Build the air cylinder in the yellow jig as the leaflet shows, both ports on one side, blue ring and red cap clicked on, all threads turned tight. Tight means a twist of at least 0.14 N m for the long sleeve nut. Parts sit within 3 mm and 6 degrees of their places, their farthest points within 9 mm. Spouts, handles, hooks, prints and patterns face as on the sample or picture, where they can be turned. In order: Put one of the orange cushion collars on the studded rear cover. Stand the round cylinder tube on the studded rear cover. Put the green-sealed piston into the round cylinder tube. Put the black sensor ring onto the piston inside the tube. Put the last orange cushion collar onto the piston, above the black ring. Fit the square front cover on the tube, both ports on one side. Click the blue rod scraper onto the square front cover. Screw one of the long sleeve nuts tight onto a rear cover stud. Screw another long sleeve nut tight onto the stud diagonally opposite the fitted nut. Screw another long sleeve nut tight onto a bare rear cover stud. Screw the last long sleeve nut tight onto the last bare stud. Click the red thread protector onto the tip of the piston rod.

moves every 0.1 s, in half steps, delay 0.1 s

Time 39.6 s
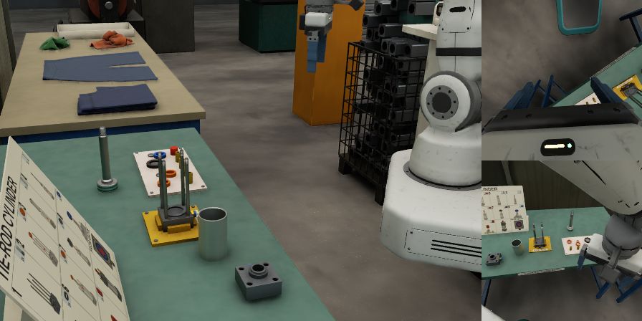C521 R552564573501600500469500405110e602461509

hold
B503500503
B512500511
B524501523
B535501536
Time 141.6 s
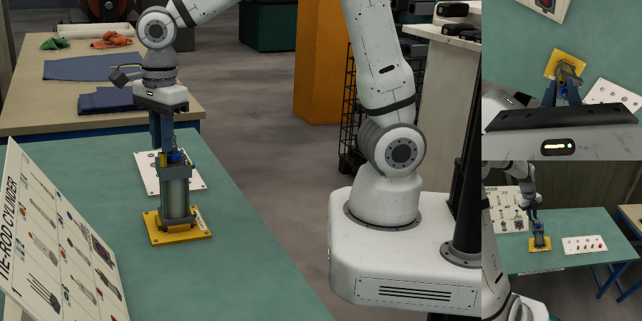C521 R466588494500600500414499551019e551491501

R500500500500382500500
R500500500500380500500
R500500500500380500500
R502498500500380502500
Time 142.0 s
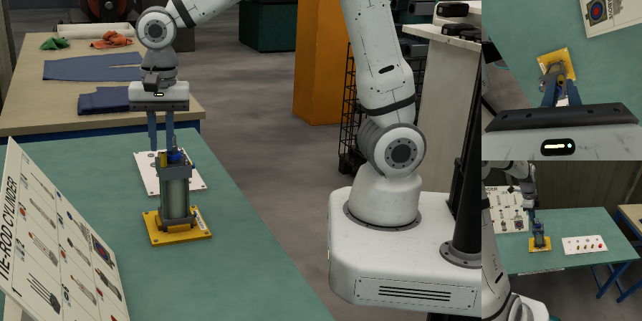C521 R466588494500600500404500471019e551491502

R502498500500382502500
R500500500500382500500
R500500500500382500500
R500500500500380500500
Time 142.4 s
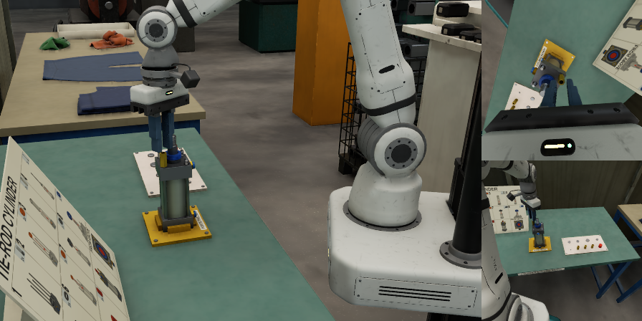C521 R466588494500600499456500410019e551491502

R500500500500380502500
R500500500500380502500
R500500500500382502500
R500500500500382502500
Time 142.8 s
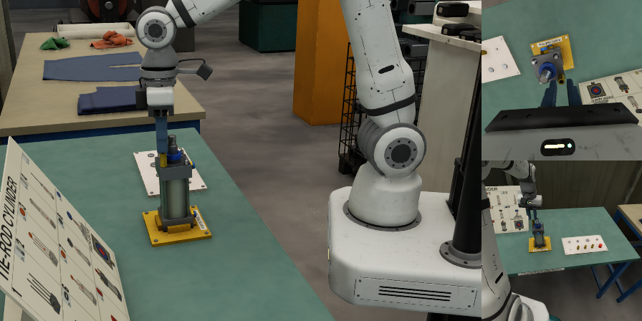C521 R466588494500600499545499411019e551491502

R500500500500380502500
R500500500502380500500
R500498500502380500500
R500500500500382502500
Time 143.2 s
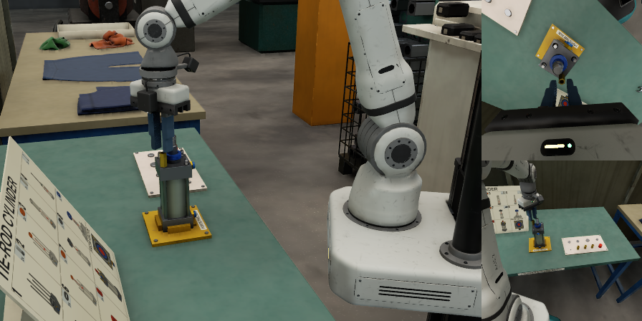C521 R466588494501600500596499473019e551491501

R500500500500382502500
R502500502500382502500
R500498500500380500500
R500500500500380500500
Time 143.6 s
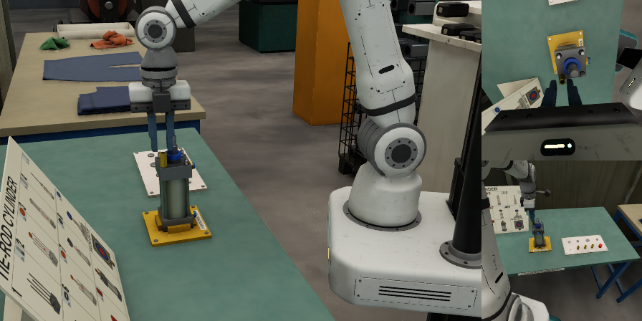C521 R466588494500600500590499543019e551491501

R500504500500380502500
R500518500500382502500
R500524500500398502500
R500518500500440500500
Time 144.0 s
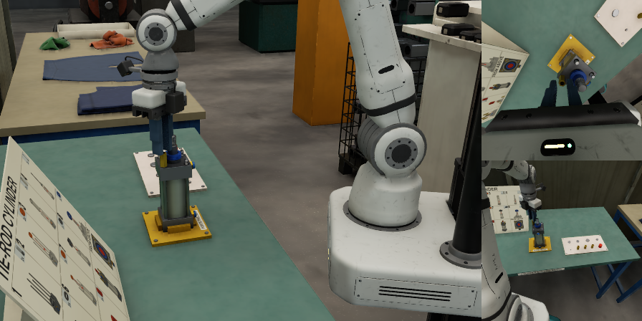C521 R466591494500600500533500594019e550491501

hold
hold
hold
R500500500500500500488
hold
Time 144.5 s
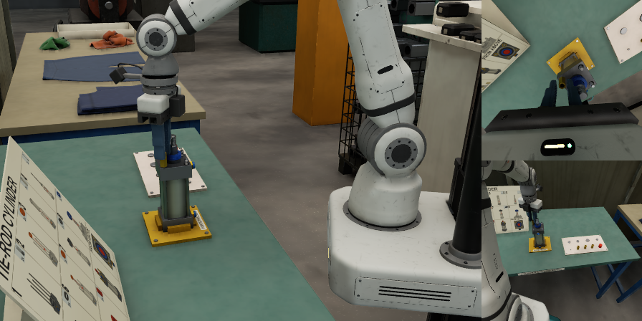C521 R466592494500600500524500597019e550491501

hold
hold
R500500498500504500500
R500500498500538500500
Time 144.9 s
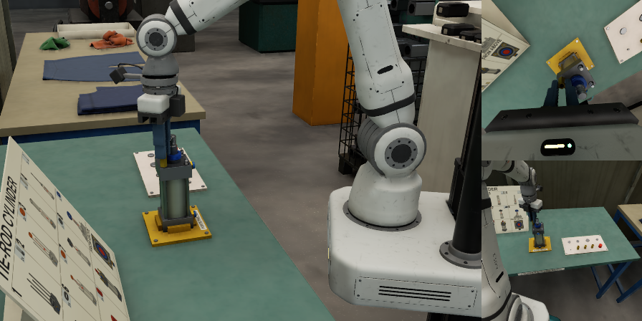C521 R466592495500600500524500597012e550491501

R500500498500582500500
R500500498500610500500
R500500498500618498500
R500500498500620498500
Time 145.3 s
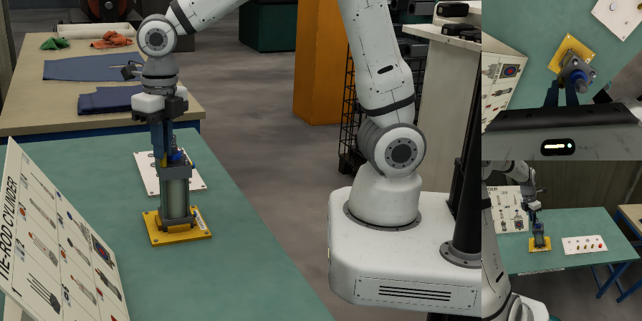C521 R466592495500600501571500570012e550491501

R500500498500622498500
R500500498500620500500
R500500498498620500500
R498500498498620500500
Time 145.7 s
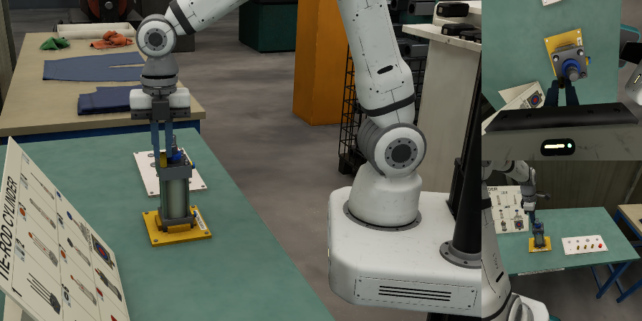C521 R466592495500600501600500495012e550491501

R498500498498622498500
R498500498500622498500
R498500498500620498500
R498500498500620500500
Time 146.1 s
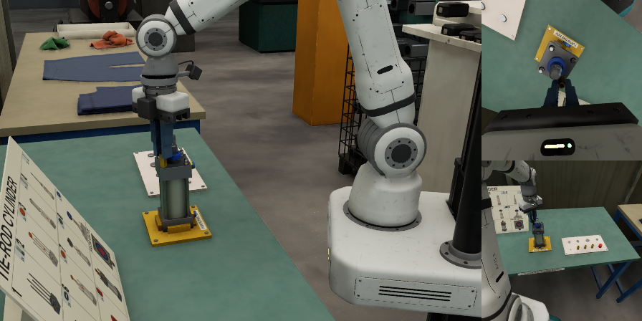C521 R466592495501600500564500423012e550491501

R498500498500620500500
R498500498498620500500
R498500498498620500500
R498500498498622500500
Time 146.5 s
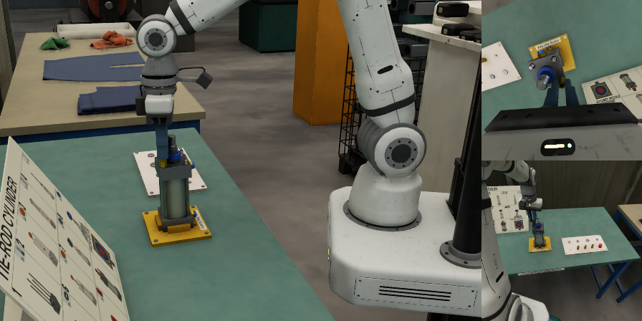C521 R466592494500600500488500401012e550491501

R498500498500622500500
R498500500500620500500
R498500500498620500500
R498500500498620500500
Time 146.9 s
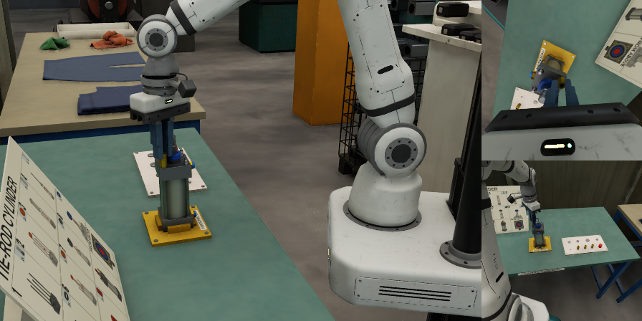C521 R466592494500600500413500451012e550491501

R498500500498620500500
R498500500500620498500
R498500500500622498500
R498500500500620500500
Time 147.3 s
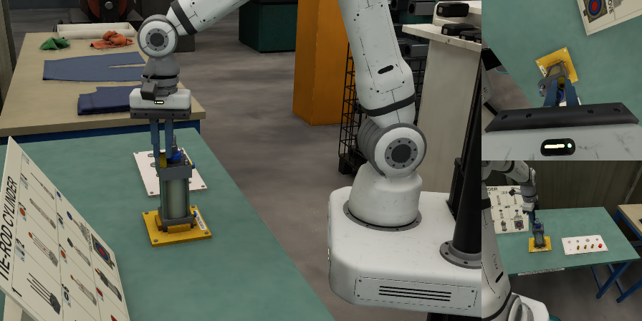C521 R466592494500600500402500520012e550491501

R498500500500618500500
R498500500500596500500
R498500500500566500500
R500500500500544500500
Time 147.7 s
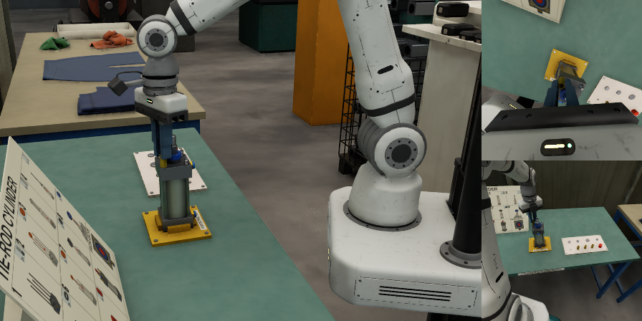C521 R466592494500600500441500580012e550491501

R500500500500540500500
R498500500500540500500
R498500500500538500500
R500500500500526500500
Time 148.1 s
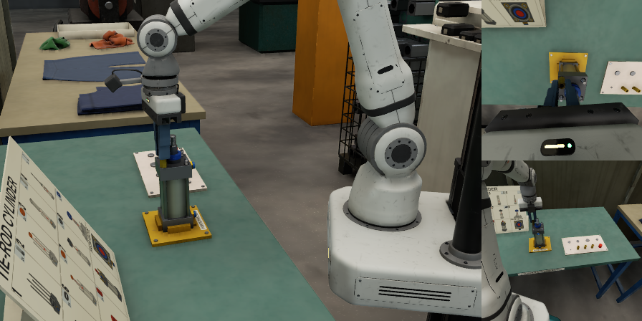C521 R466592495500600500466499594012e550491501

hold
hold
R500500500500500500510
R498500500500500500507
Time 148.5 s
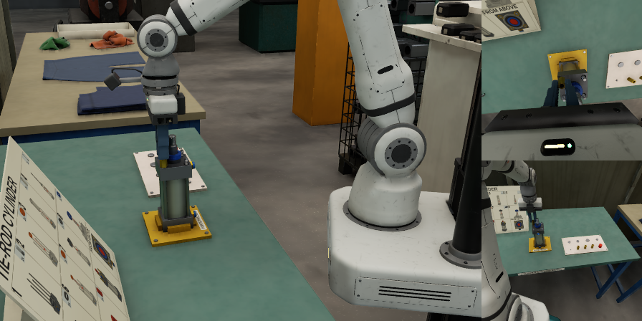C521 R466592495500600501474499596012e550491501

hold
hold
R502500500500496500500
R502488500500460500500
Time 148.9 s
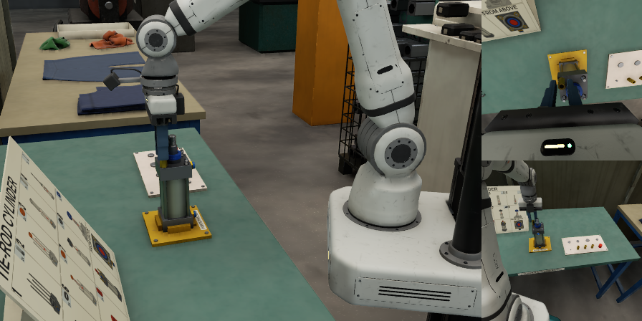C521 R466592495500600501473499596019e550491501

R500476500500414500500
R500476500500384502500
R500488500500376502500
R500498500500374500500
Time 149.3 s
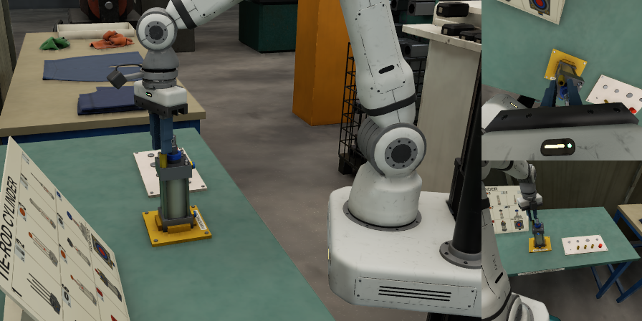C521 R466588494499600500418499557019e552491501

R500500500500374500500
R500500500500374500500
R502498500500374502500
R500500500500374502500
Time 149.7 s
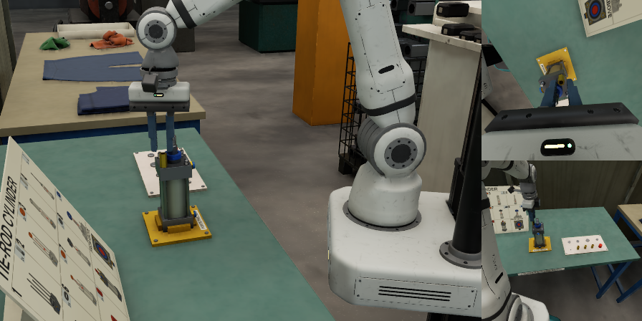C521 R466588494499600500407499463019e551491502

R500500500500374502500
R500500500500374500500
R500500500500372500500
R500500500500372502500
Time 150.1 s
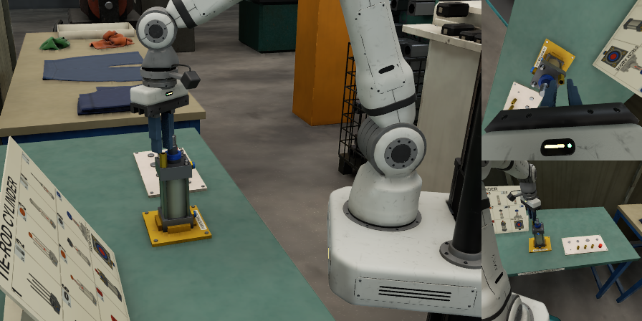C521 R466588494500600499459499409019e551491502

R500500500500374502500
R502498500500374502500
R500500500502374502500
R500500500502374502500
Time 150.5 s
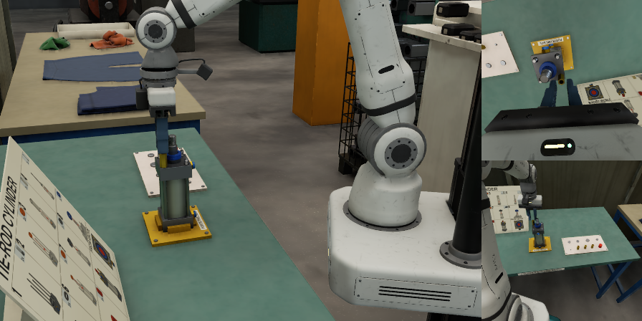C521 R466588494500600499543499410019e551491502

R500500500500374500500
R500498500500374500500
R500500500500374502500
R500500500500374502500
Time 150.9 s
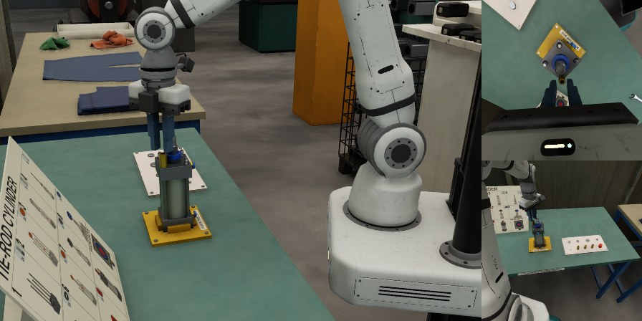C521 R466588494500600500599500486019e551491501

R500500500500374502500
R500510500500374500500
R500522500500378502500
R500522500500412502500
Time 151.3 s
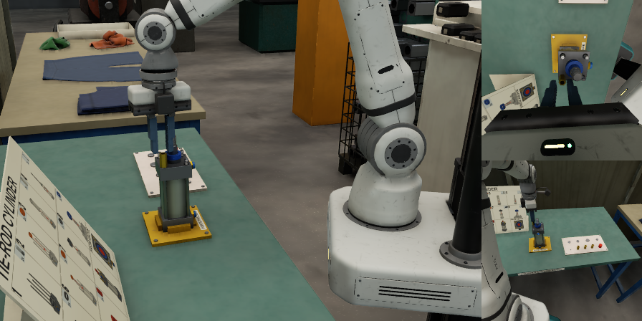C521 R466591494500600500576500565019e550491501

hold
R502502500500490500500
hold
R500500500
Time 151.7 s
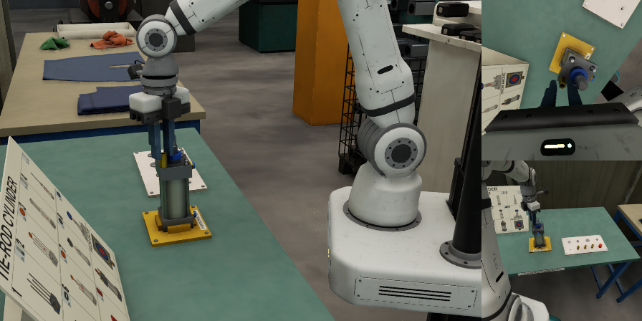C521 R466592494500600500570500572019e550491501

R500500500500502500487
hold
R500500500
hold
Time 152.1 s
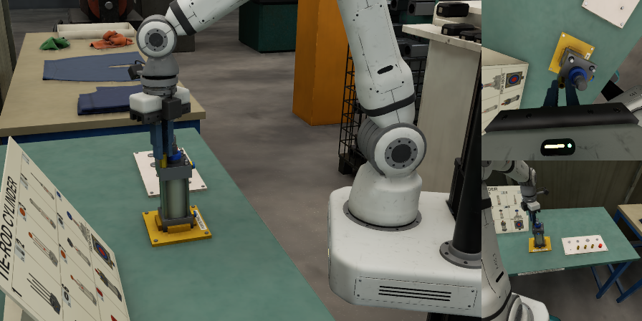C521 R466592495500600500570500571012e550491501

R498500498500518500500
R498500500500562500500
R498500498500604500500
R498500498500624498500
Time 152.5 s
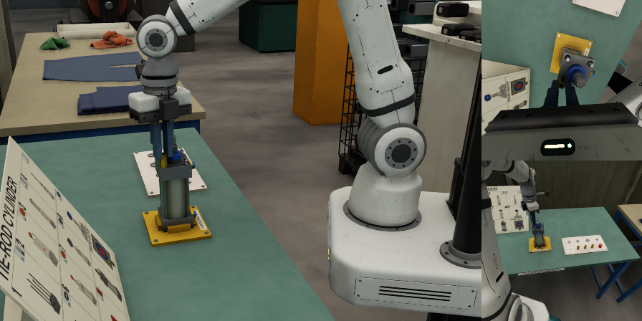C521 R466592495500600500591500541012e550491501

R498500498500628498500
R500500498500628498500
R500500498500628500500
R500500498500628500500
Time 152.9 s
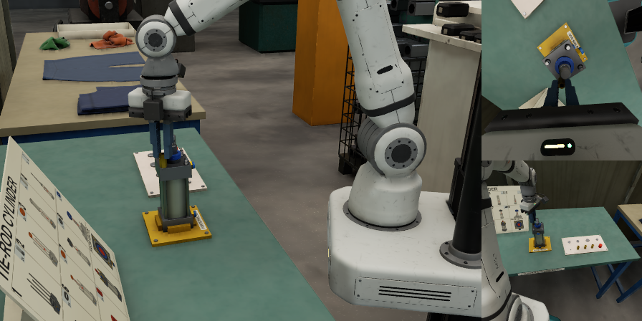C521 R466592495500600500590500457012e550491501

R498500498498628498500
R498500498498628498500
R500500500500466500500
hold
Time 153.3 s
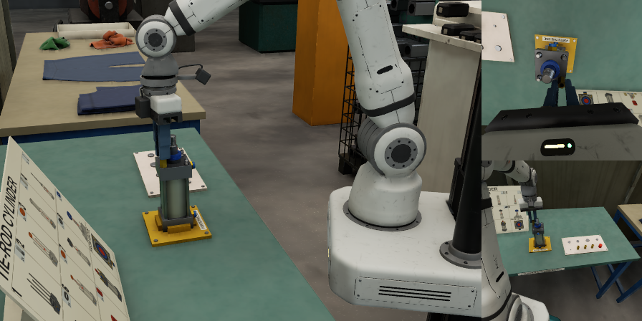C521 R466592495501600500549500413012e549492501

hold
hold
hold
R500500502502538500500
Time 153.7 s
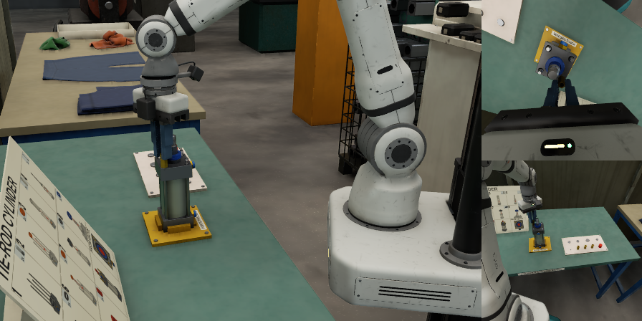C521 R466592494501600500575499433012e550492501

R500500502502572500500
R500500500500562500500
hold
hold
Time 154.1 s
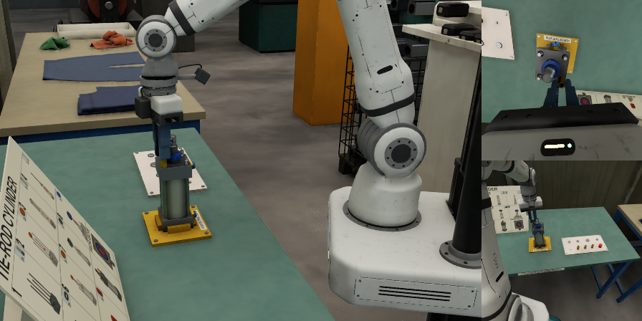C521 R466592495500600501548500412012e550491501

hold
R502500500500502500510
R502500500500502500504
hold
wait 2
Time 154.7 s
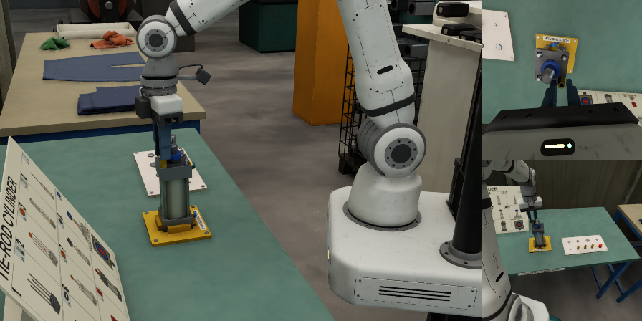C521 R467592494500600500547500412016e550491501

hold
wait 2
R500474500
R500450500
R501432506500494500500
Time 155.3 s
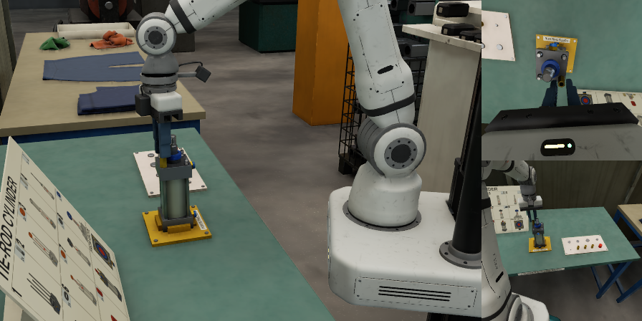C521 R466586495500600500547500412016e552491501

R502434516500488500500
R503452540500482500500
R503474566500478500500
R502504592500472500500
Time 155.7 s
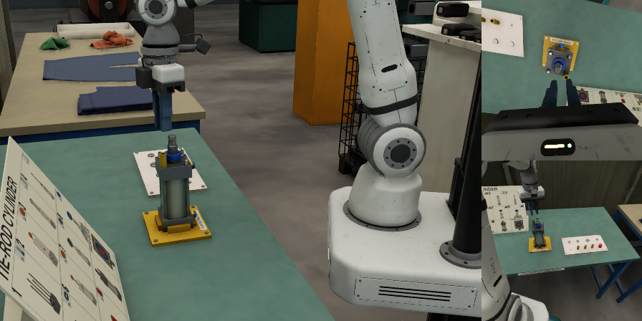C521 R467578502500600500557500418016e556490504

R502526606500466500500
R505544612500464500500
R504552610502464502500
R504560606502466502500
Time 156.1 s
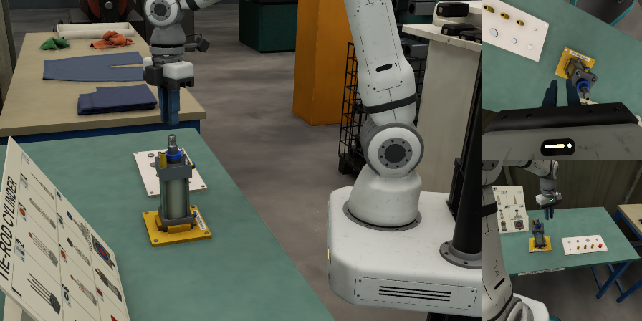C521 R468585523500600500575500434016e553490509

R504564602502466502500
R503570600502464500500
R503572598502464500500
R503576594502464500500
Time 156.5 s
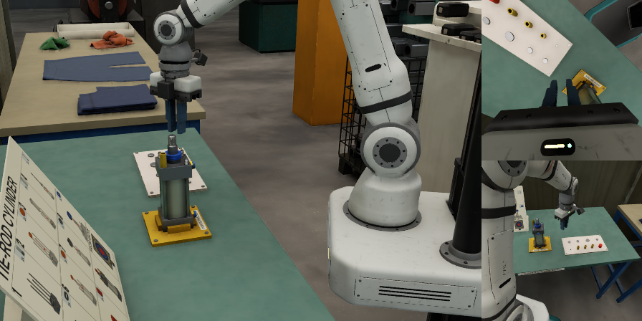C521 R469598544500600500589500454016e546494517

R502580590500466502500
R503584582500466502500
R502586572502466502500
R502574550502472500500
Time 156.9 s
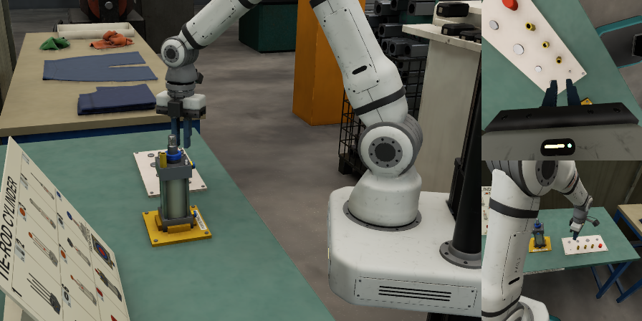C521 R470615560500600499597500476016e536500527

R501556528502480500500
R501530512
hold
R500500500
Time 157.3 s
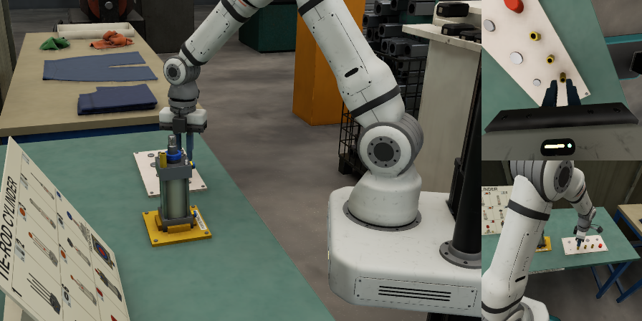C521 R470623564500600500599500485016e532503530

hold
hold
R500500500500500500507
hold
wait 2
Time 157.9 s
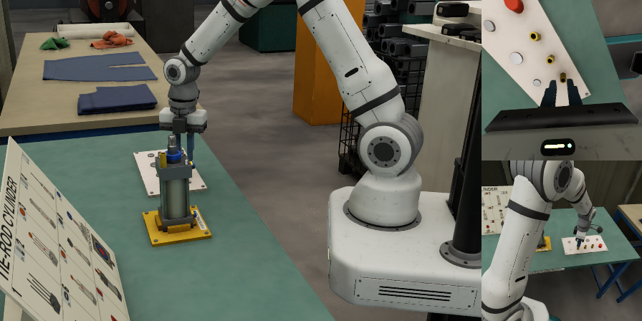C521 R470623564500600500599500485023e532503530

R502506500500504500500
R504516500500510500500
R504524500500512500500
R502524500
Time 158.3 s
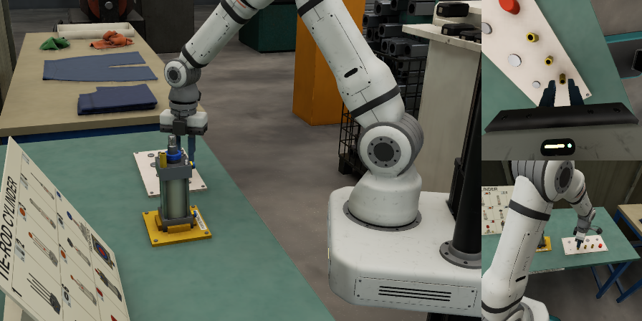C521 R470626564500600500598500480023e531504531

R502518500
R502510500
hold
hold
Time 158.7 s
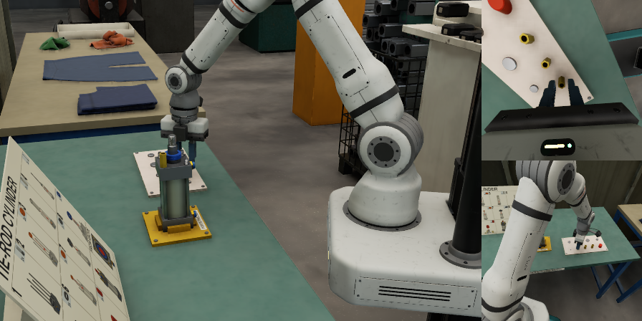C521 R471628564500600500598500479023e530505532

hold
R500498500500500500483
hold
hold
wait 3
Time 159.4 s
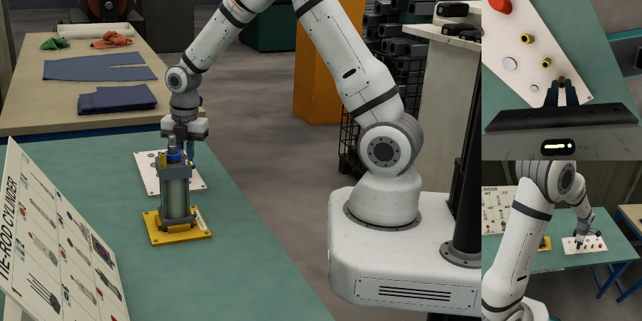C521 R471628564500600500598500479012e530505531

R500492500
R500478496500496500500
R500460484500482500500
R504448461500462500500
R505438441500446500500
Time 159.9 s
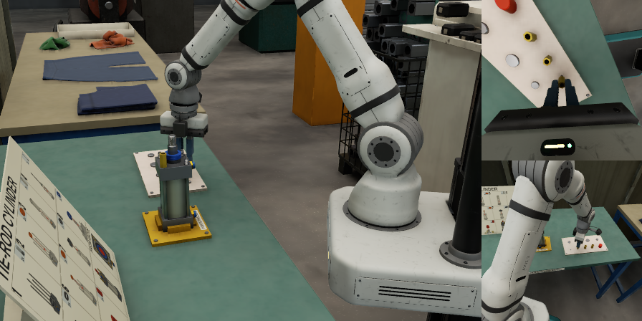C521 R471621561500600500600500491012e534502528

R508432425500436500500
R506430415500430500500
R506432411498426500500
R508432411498426500500
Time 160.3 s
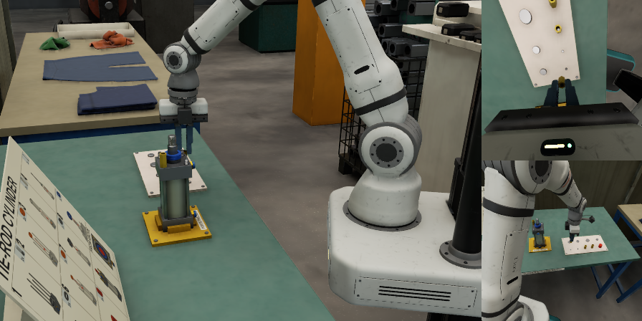C521 R471609547500600501595500532012e543495518

R508434411498428500500
R508434411500428500500
R508436409500428500500
R508440411500430500500
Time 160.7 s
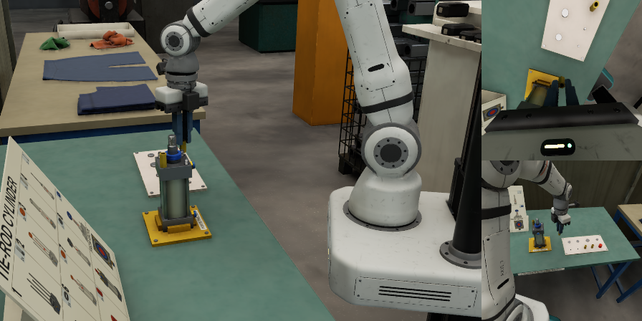C521 R473596529500600500567500574012e553490510

R506444411498432500500
R506458425498442500500
R504476445498458500500
R502490468500476500500
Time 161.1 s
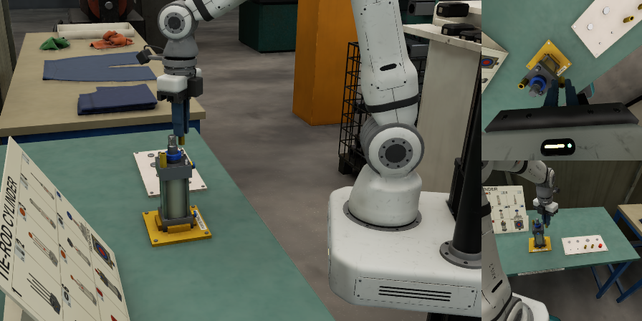C521 R474586512500600500529500596012e559489506

R500498486500490500500
hold
hold
hold
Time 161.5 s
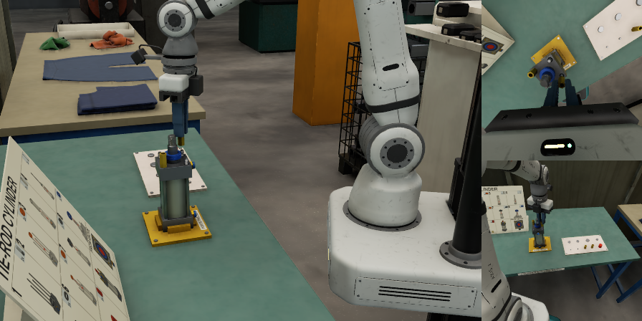C521 R474586510500600500522500597012e560489505

R502504500
R502510500
R502516500
R500520498
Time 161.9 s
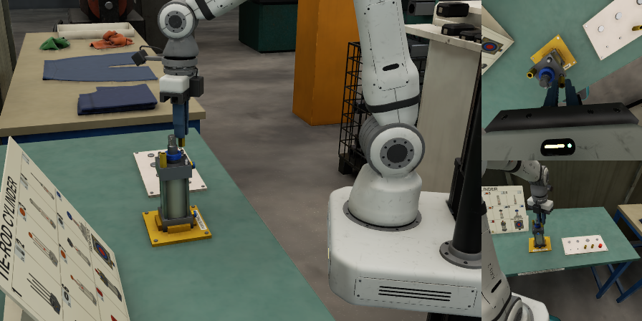C521 R474587510500600500523500597012e559489505

R500522500
R500520500
hold
hold
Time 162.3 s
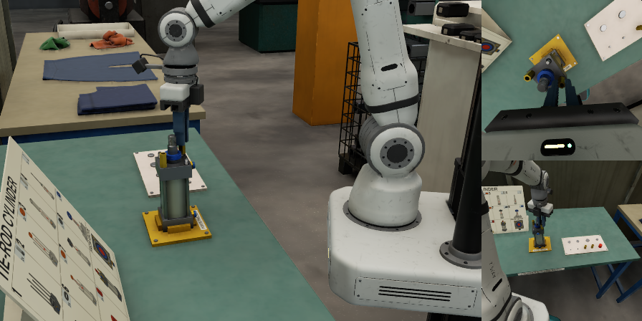C521 R474591509500600500523501597012e558489505

R500504502
hold
hold
R500504502500546498500
R500504502500594498500
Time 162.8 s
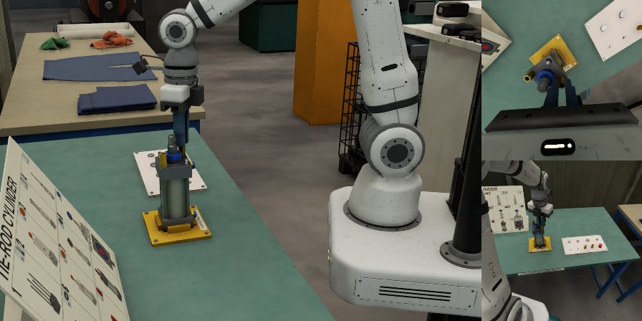C521 R474591509499600500524500597012e558489505

R500504502500620498500
R500504502500622500500
R500504502500624500500
R500504502500624498500
